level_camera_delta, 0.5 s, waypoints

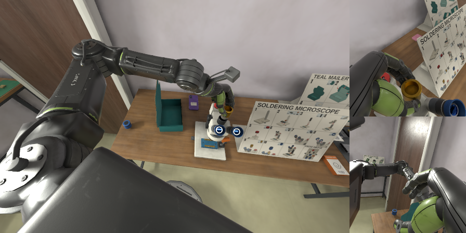R 250 113 60, -71 71 -4, -58 -54 61, 46, tips 15 16 124, 24 77 126, 7 77 125, -10 40 66, -21 39 59. L 199 342 287, 44 83 -34, -60 0 -80, 29, tips 16 -23 125, 24 -66 126, 6 -67 126, -11 -42 56, -22 -42 51. Base. Head 26 53. Camera 661, 0 80 60, 100 0 0

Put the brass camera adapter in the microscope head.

R499500500500500500501t500500500i500501500m500501500r500500500l500500500 L500503500500500500485t501482495i499508498m500509497r500500500l501501501 B500500500 E499500
